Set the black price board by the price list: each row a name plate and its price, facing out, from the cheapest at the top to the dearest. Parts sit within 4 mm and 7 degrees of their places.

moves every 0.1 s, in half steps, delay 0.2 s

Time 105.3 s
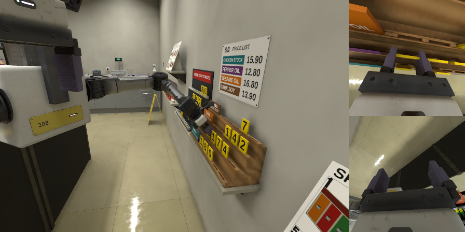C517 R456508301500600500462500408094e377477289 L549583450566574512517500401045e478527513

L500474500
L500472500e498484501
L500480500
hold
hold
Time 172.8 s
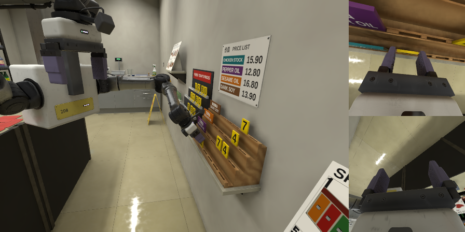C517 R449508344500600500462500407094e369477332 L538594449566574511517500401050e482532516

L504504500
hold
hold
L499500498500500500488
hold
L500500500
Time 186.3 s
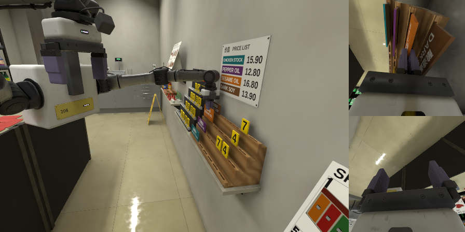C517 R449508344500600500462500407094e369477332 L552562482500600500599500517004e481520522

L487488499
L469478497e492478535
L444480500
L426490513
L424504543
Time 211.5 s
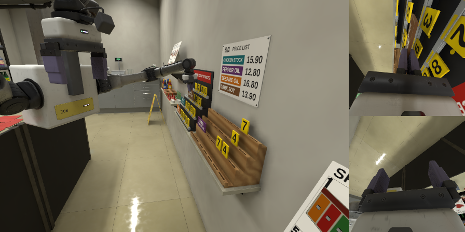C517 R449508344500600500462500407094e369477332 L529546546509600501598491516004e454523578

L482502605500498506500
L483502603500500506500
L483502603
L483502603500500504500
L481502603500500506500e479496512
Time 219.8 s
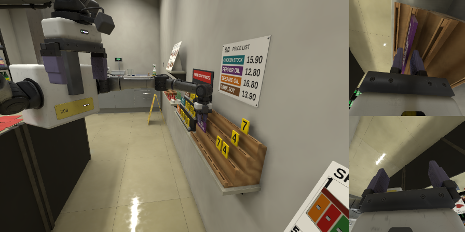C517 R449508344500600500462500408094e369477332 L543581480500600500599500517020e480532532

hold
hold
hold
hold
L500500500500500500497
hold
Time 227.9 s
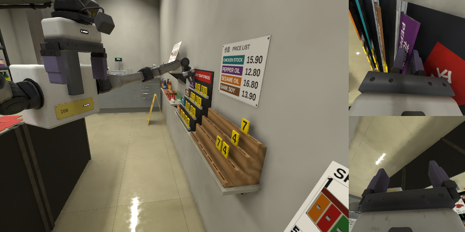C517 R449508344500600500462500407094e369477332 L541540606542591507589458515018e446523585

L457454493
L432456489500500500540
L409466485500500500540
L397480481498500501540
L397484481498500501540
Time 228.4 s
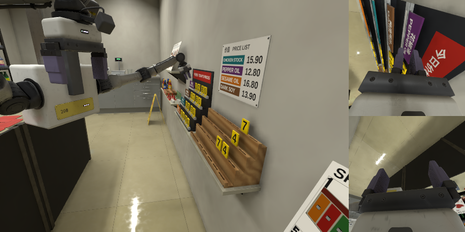C517 R449508344500600500462500407094e369477332 L527529604542590508589457515020e435526593

L404486483499500503540
L420490487499502503540
L441492490500502500540
L466496494500500500538
hold
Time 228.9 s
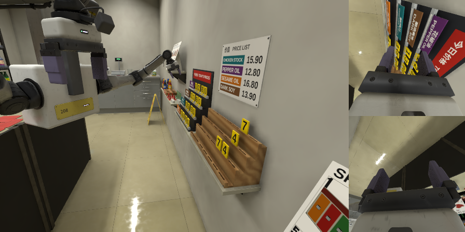C517 R449508344500600500462500407094e369477332 L504526600542590507589457515065e419533600

hold
hold
hold
hold
hold
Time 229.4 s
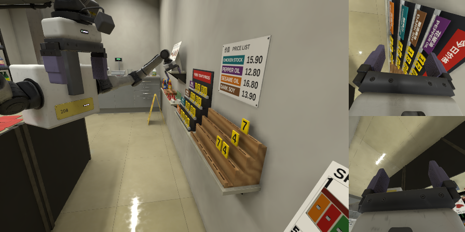C517 R449508344500600500462500407094e369477332 L502525600542591507589457515094e418533601

hold
hold
hold
hold
hold
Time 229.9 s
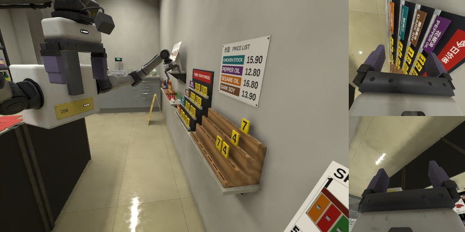C517 R449508344500600500462500407094e369477332 L502525600542591507589458515094e418533601

hold
hold
hold
hold
hold
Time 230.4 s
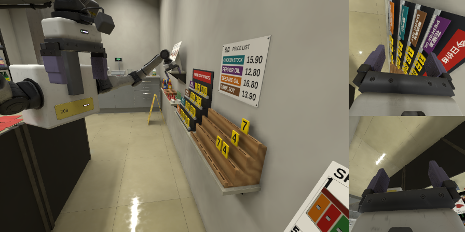C517 R449508344500600500462500407094e369477332 L502525600542591507589458515094e418533601

done
